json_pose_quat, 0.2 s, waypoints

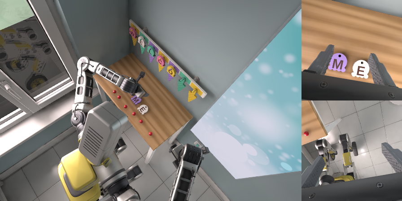R 330 -233 286, 0 0 -100, 0 -100 0, 110. L 427 218 148, 52 7 -85, 11 -99 -1, 67. Base. Camera 98 -226 1178, 29 32 -90, 84 -54 8
{"right": {"position": [0.330, -0.233, 0.286], "rotation": [0.000, -1.000, 0.001, 0.000], "gripper": 0.110}, "left": {"position": [0.427, 0.218, 0.148], "rotation": [0.021, -0.961, -0.052, -0.272], "gripper": 0.067}, "base": [0.000, 0.000, 0.000]}

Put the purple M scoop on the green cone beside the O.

{"left": {"position": [0.407, 0.231, 0.108], "rotation": [0.011, -0.988, -0.054, -0.142]}}
